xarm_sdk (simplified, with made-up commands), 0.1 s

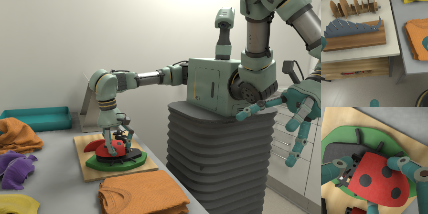R 490 4 79, -16 4 -99, 97 -17 -16, 55, tips 0 -43 146, 29 13 149, -29 12 149. L 309 499 269, 79 -2 -62, 18 -95 26, 142, tips 0 82 147, 71 -41 147, -71 -41 147. Base. Camera 761 832 444, -46 -85 -24, -88 47 3
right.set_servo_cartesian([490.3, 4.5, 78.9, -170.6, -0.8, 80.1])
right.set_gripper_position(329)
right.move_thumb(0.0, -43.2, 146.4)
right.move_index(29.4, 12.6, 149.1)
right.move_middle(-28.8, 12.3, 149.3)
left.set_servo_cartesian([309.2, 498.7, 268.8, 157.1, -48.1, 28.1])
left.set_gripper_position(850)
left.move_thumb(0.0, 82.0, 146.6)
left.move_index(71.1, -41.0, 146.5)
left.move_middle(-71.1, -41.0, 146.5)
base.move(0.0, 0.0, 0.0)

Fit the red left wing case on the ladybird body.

right.set_servo_cartesian([489.5, 5.2, 78.4, -170.9, -1.4, 80.1])
right.set_gripper_position(240)
right.move_thumb(0.0, -42.8, 145.8)
right.move_index(14.4, 10.3, 145.5)
right.move_middle(-13.9, 10.8, 145.9)
left.set_servo_cartesian([309.2, 498.6, 268.9, 157.2, -48.1, 28.0])
base.move(0.0, -0.1, 0.0)
